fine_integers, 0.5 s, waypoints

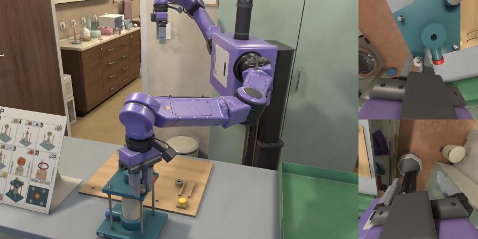R 360 -225 399, 0 0 -100, 0 -100 0, 94. L 515 625 180, 0 0 -100, -84 -55 0, 26. Base. Camera 552 1303 676, -17 -90 -41, -98 18 3
35987,-22484,39883,-31412,4,1,9400,51536,62477,17999,27607,-14938,28,2635,0,0,0

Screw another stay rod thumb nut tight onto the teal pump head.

35988,-22476,39860,-31414,6,2,9400,51933,62523,17968,13862,-28255,74,1655,0,0,-7
